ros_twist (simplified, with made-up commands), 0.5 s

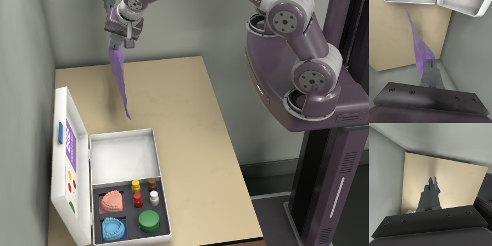R 538 -360 310, 12 -18 -98, -93 -36 -4, 2. L 533 -143 307, 32 -39 -86, 92 -10 38, 2. Base. Camera 530 1082 1088, -12 -73 -67, -99 16 0

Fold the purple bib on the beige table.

right_twist: {linear: {x: -0.012, y: -0.003, z: -0.026}, angular: {x: 0.00, y: 0.00, z: 0.00}}
right_gripper: {position: 0.000}
left_twist: {linear: {x: -0.013, y: 0.000, z: -0.026}, angular: {x: 0.02, y: 0.00, z: 0.00}}
left_gripper: {position: 0.000}
cmd_vel: {linear: {x: 0.000, y: 0.000}, angular: {z: 0.000}}
